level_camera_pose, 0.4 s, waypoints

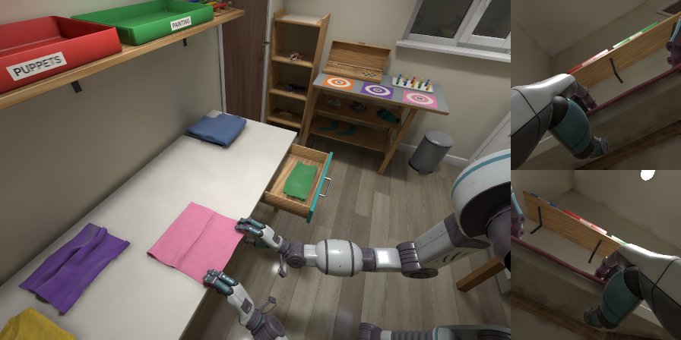R -25 870 550, -94 17 29, -16 -98 9, 56, tips 21 20 153, 30 96 155, 6 96 155. L -116 868 350, -85 18 49, 16 98 -7, 56, tips 22 -20 153, 30 -96 154, 6 -97 155. Base. Camera 1649, 3 68 73, 100 -4 0
R494717388406517529484402509056t500500500i500500500m500500500 L471717338415518549516598493056t500500500i500500500m500500500 B500500500

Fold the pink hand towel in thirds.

R494718388406518529484402509056i500499500m500499500 L471718338415518549517598493056i500501500
